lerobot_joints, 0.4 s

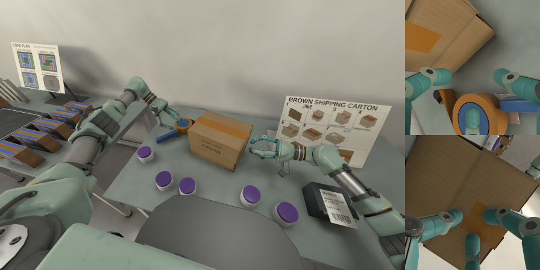R joints 40 43 -45 90 142 -64 -55, 523 -101 131, 13 96 -24, 3 24 97, 28, tips 0 -22 147, 19 11 147, -19 11 146. L joints 72 38 -57 41 150 -120 12, 599 291 132, -7 -71 -70, -87 38 -30, 55, tips 0 36 146, 31 -18 146, -31 -18 146. Torso joints 315. Base. Head 14 45. Camera 105 20 592, 68 17 -71, 25 -97 0
{"right_j1.pos": 40.5, "right_j2.pos": 43.2, "right_j3.pos": -44.5, "right_j4.pos": 90.4, "right_j5.pos": 141.9, "right_j6.pos": -63.9, "right_j7.pos": -55.4, "right_grip.pos": 20, "right_thumb_x.pos": 0.0, "right_thumb_y.pos": -22.0, "right_thumb_z.pos": 146.6, "right_index_x.pos": 19.4, "right_index_y.pos": 11.0, "right_index_z.pos": 146.9, "right_middle_x.pos": -19.0, "right_middle_y.pos": 11.0, "right_middle_z.pos": 146.4, "left_j1.pos": 71.6, "left_j2.pos": 38.2, "left_j3.pos": -56.5, "left_j4.pos": 41.2, "left_j5.pos": 150.5, "left_j6.pos": -119.7, "left_j7.pos": 12.4, "left_grip.pos": 39, "left_thumb_x.pos": 0.0, "left_thumb_y.pos": 35.7, "left_thumb_z.pos": 146.2, "left_index_x.pos": 30.8, "left_index_y.pos": -17.9, "left_index_z.pos": 146.4, "left_middle_x.pos": -31.0, "left_middle_y.pos": -17.9, "left_middle_z.pos": 146.3, "t1.pos": 314.9, "forward.pos": 0.0, "left.pos": 0.0, "turn_left.pos": 0.0, "pan.pos": 14.3, "tilt.pos": 45.2}

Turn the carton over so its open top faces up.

{"right_j1.pos": 40.5, "right_j2.pos": 43.3, "right_j3.pos": -44.5, "right_j4.pos": 90.4, "right_j5.pos": 141.9, "right_j6.pos": -63.9, "right_j7.pos": -55.4, "right_grip.pos": 20, "right_thumb_x.pos": 0.0, "right_thumb_y.pos": -21.6, "right_thumb_z.pos": 146.6, "right_index_x.pos": 19.1, "right_index_y.pos": 11.0, "right_index_z.pos": 146.9, "right_middle_x.pos": -19.3, "right_middle_y.pos": 11.1, "right_middle_z.pos": 146.5, "left_j1.pos": 62.9, "left_j2.pos": 35.1, "left_j3.pos": -36.9, "left_j4.pos": 39.0, "left_j5.pos": 150.6, "left_j6.pos": -122.2, "left_j7.pos": -16.0, "left_grip.pos": 39, "left_thumb_x.pos": 0.0, "left_thumb_y.pos": 36.0, "left_thumb_z.pos": 146.3, "left_index_x.pos": 30.9, "left_index_y.pos": -17.9, "left_index_z.pos": 146.5, "left_middle_x.pos": -31.4, "left_middle_y.pos": -18.0, "left_middle_z.pos": 146.3, "t1.pos": 314.7, "forward.pos": 0.0, "left.pos": -0.1, "turn_left.pos": 0.0, "pan.pos": 14.2, "tilt.pos": 45.2}
